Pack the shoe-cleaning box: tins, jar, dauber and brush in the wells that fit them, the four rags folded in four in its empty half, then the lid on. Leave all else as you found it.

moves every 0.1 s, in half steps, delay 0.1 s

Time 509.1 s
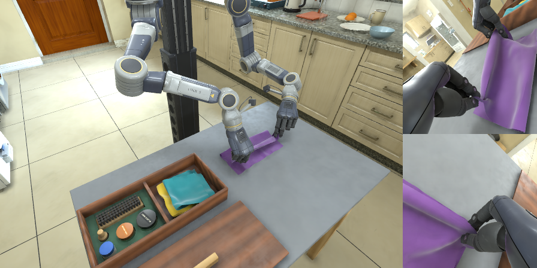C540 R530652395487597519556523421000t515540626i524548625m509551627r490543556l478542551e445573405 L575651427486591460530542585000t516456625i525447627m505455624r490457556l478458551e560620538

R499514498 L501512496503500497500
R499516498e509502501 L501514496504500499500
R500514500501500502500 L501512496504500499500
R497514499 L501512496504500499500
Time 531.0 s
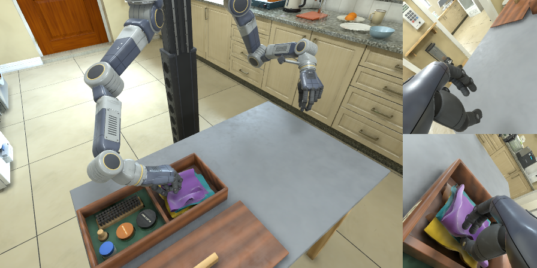C540 R470650357523597491582486556020t515530624i523565625m506565625r490540565l479539556e421580413 L598628441499597474505526597031t515476624i524430625m506430625r490460566l479461559e571615543

Rt500497500r500500502
Rr500500501l500500502
hold
Rl500500502
Rl501500501
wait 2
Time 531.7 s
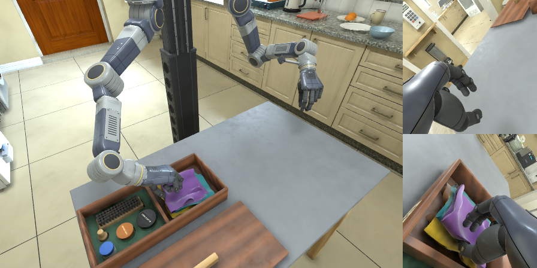C540 R470650357523597491582486556025t515527624i523566626m506566625r490540566l479539559e421580413 L598628441499597474505526597031t515476624i524430625m506430625r490460566l479461559e571615543

hold
hold
R501498504
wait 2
R501488502
R501476504
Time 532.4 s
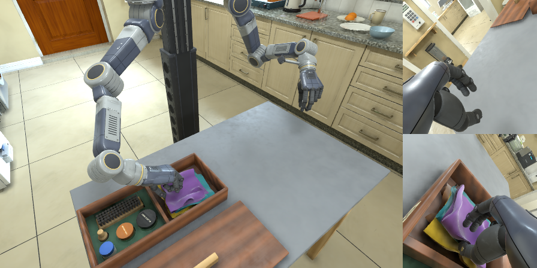C540 R471650358523597491582486556025t515527624i523566626m506566625r490540566l479539559e420580413 L598628441499597474505526597031t515476624i524430625m506430625r490460566l479461559e571615543

R502472506
R502474506
R502474506e489486499
R504472505500502500500e485484501
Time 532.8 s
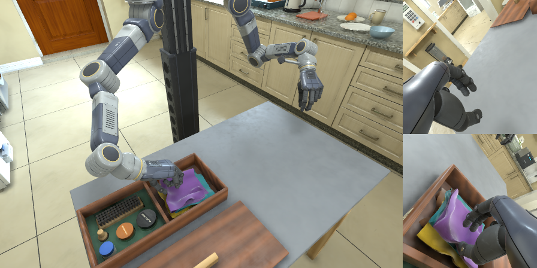C540 R471644358523597491582486556025t515527624i523566626m506566625r490540566l479539559e417579414 L598627441499597474505526597031t515476624i524430625m506430625r490460566l479461559e571615543

R506468506501514502500
R512468511501526504500
R515466512501532504500
R515464514501534504500
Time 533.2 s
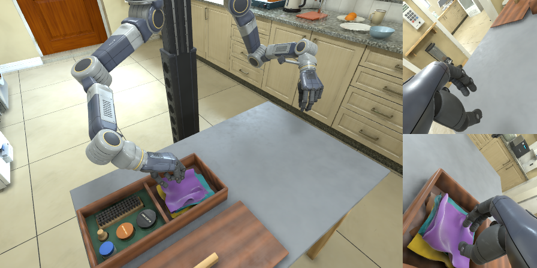C540 R474637359519597488590488541025t515527624i523566626m506566625r490540566l479539559e408577418 L598627441499597474505526597031t515476624i524430625m506430625r490460566l479461559e571615543

R515464512500534506500e462482519
R516466511500530506500
R511478509501518502500
hold
